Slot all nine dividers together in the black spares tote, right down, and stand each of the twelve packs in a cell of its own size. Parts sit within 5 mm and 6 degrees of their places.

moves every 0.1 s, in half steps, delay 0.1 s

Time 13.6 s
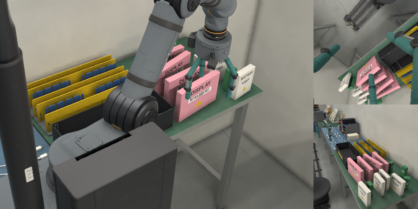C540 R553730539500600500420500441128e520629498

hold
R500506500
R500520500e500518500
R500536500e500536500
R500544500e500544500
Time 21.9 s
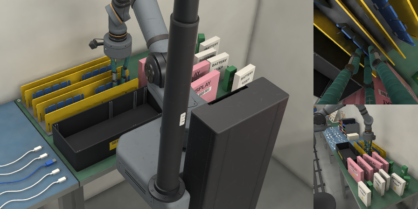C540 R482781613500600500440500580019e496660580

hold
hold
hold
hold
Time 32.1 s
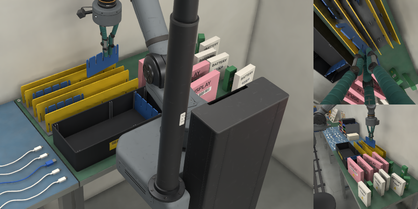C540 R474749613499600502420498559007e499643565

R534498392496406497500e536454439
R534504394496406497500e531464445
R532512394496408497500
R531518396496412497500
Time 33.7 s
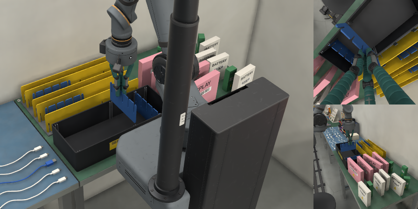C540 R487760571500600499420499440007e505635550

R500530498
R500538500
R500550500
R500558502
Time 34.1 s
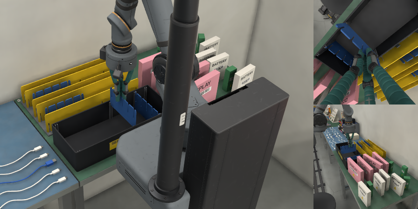C540 R487767571500600499420500440007e500639557

R500558500e473544538
R500552500e480540529
R500538500e489534518
R500524500e496520509
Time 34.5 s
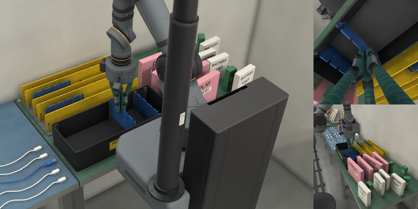C540 R487780571500600499420500440007e494648564

R500510500e502510502
hold
hold
hold
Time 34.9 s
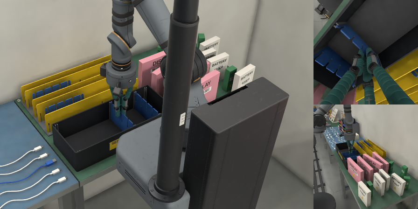C540 R487782571500600499420500440007e495650564

hold
R500500500500500500510
hold
hold
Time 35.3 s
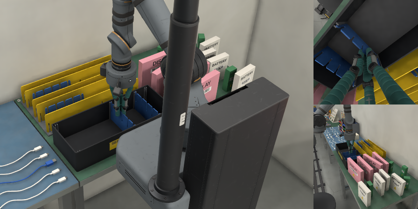C540 R487782571500600500420500440012e495650564

hold
hold
hold
hold
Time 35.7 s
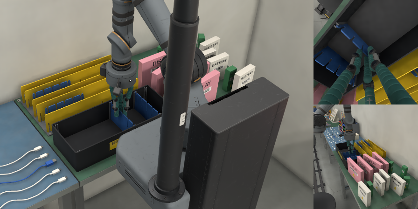C540 R487782571500600499420500440017e495650564

hold
R500480500
R496458501500504500500
R472450507498526500500
R445454512498552498506e497478471
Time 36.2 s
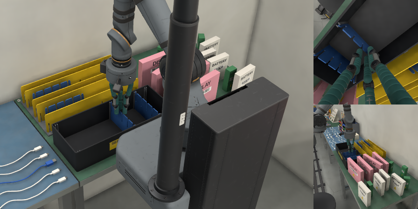C540 R486776571500600499418499443017e497644560

R423470518500574498500e473494479
R412484523500586498500
R411494522500592500500
R412498523502594500500
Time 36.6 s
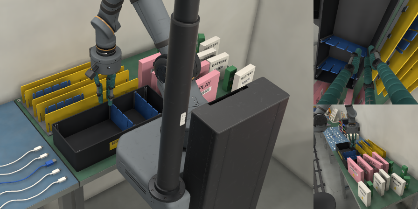C540 R469770576501600499400500496023e489645557

R414502523502594500500
R412502523502590500500
R417506519502578500500
R428510517502564500500
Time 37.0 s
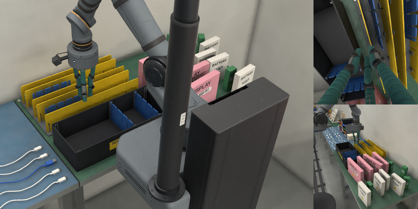C540 R451770581501600499420501560023e476651558

R449512513502544500500
R470512509502524500500
R487508504502510502500
R496502501
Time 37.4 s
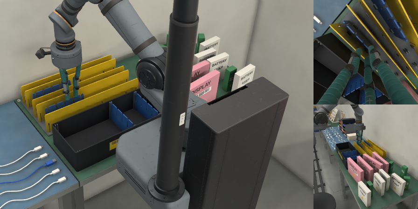C540 R441773583501600499440502580023e471655558

hold
hold
R500516500
R500532500
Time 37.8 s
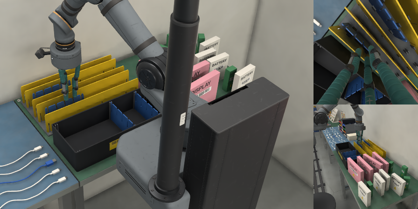C540 R441773583500600500441500580023e471656559

R500534500
R500526500
R500514498
R500504500
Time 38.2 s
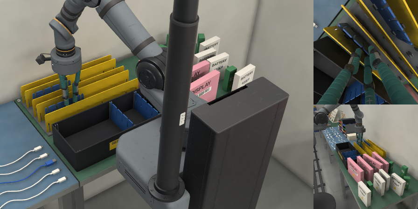C540 R441780583501600499440501580023e469659560

hold
R500500500500500500477
hold
hold
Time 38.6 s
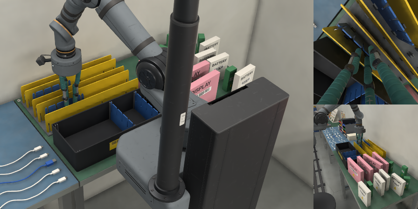C540 R441780583500600500440501580019e469659560

hold
hold
hold
hold
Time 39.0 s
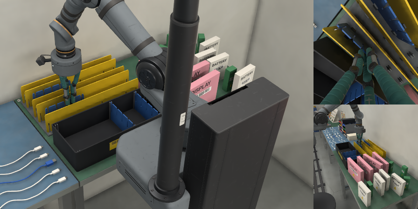C540 R441780583500600500440501580008e469659560

hold
R500480500
R500456500
R500430498
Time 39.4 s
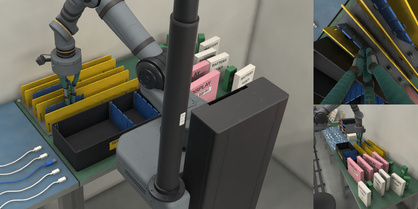C540 R441777583500600500440500580007e470656559

R502412490500496498500
R503400474500476498500
R502398454500454498500
R504418432498432498500
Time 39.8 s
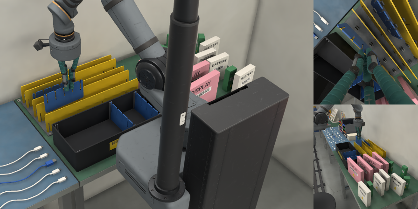C540 R441758579500600501431499573007e478644549

R505444416498414498500
R506472410498406498500
R505490407498406498500
R505504405498406498500
